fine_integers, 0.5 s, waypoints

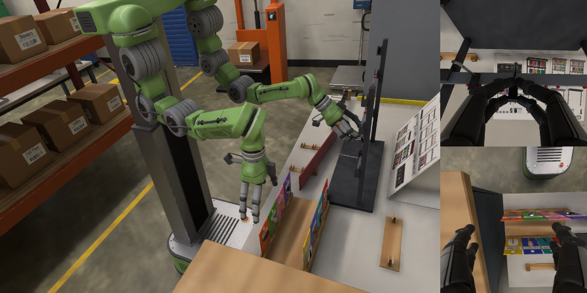R 501 -350 234, 0 0 -100, 0 100 0, 126, tips 18 -74 147, 18 74 147, -18 74 147, -18 -74 147. L 693 82 194, 72 0 -70, 0 100 0, 0, tips 19 9 145, 18 -4 144, -18 -16 146, -18 13 147. Base. Camera 791 -913 863, -47 68 -56, 87 46 -17
50095,-35023,23410,-2,-31403,0,12610,1842,-7385,14667,1842,7367,14673,-1842,7366,14673,-1842,-7366,14673,69320,8247,19405,50,23410,8,0,1851,873,14455,1842,-441,14368,-1842,-1586,14649,-1842,1331,14660,0,0,0

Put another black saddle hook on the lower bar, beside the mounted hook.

50135,-35048,23377,-1,-31399,-1,12610,1842,-7381,14669,1842,7362,14674,-1842,7362,14674,-1843,-7362,14675,70196,8199,18733,19,25936,-2,0,1851,620,14344,1842,51,14141,-1842,-298,14135,-1842,-59,14152,-1,-1,0
